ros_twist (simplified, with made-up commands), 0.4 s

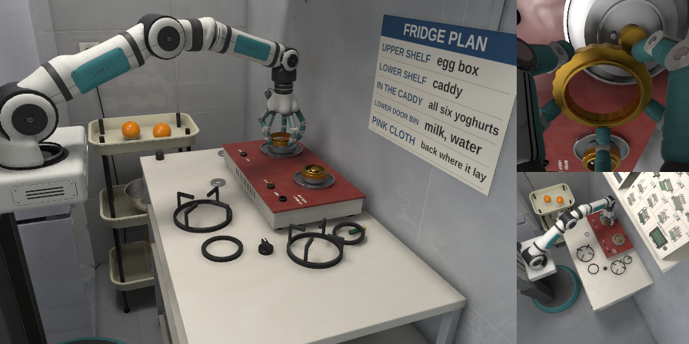R 759 203 142, 1 0 -100, 69 -73 1, 93, tips 0 -55 146, 52 -17 146, 32 44 146, -31 44 146, -52 -17 147. Base. Camera 234 -1005 626, 31 85 -42, 94 -34 2

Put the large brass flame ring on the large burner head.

twist: {linear: {x: 0.001, y: -0.001, z: 0.000}, angular: {x: 0.00, y: 0.00, z: 0.00}}
gripper: {position: 0.078}
thumb: {thumb_x: 0.000, thumb_y: 0.000, thumb_z: 0.000}
index: {index_x: 0.000, index_y: 0.000, index_z: 0.000}
middle: {middle_x: 0.000, middle_y: 0.000, middle_z: 0.000}
ring: {ring_x: 0.000, ring_y: 0.000, ring_z: 0.000}
little: {little_x: -0.002, little_y: -0.004, little_z: -0.001}
cmd_vel: {linear: {x: -0.002, y: 0.102}, angular: {z: 0.000}}
